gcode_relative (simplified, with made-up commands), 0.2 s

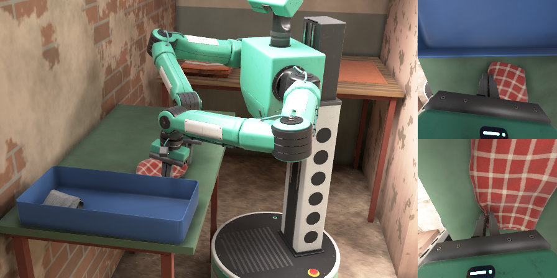R 441 161 14, 1 -1 -100, 91 -42 1, 8. L 540 313 29, 13 -6 -99, 81 -57 14, 2. Base. Camera 747 1560 731, -24 -88 -41, -97 26 2

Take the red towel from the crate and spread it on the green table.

T1 G91 G1 X1.7 Y-0.8 Z8.5 A0.3 B-0.3 C0.0 S4.4
T2 G91 G1 X-0.6 Y0.6 Z6.1 A0.5 B0.9 C0.0 S0.0
